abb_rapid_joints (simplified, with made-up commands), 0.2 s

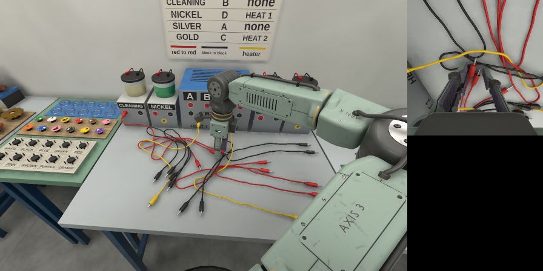R joints 57 111 -93 107 109 -82 151, 704 -20 823, 0 0 -100, -97 23 0, 32. Torso joints 563. Base. Camera 240 5 1300, 75 5 -66, 6 -100 0
MoveAbsJ [57.0,111.0,-92.5,106.8,109.5,-81.6,151.0], v10, fine, tool0;
g_MoveTo 32.1;
Set_torso [563.3];
Set_base [0.0,0.0,0.0];

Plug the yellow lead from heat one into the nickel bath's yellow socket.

MoveAbsJ [56.2,109.2,-90.1,106.0,108.5,-84.6,152.1], v60, fine, tool0;
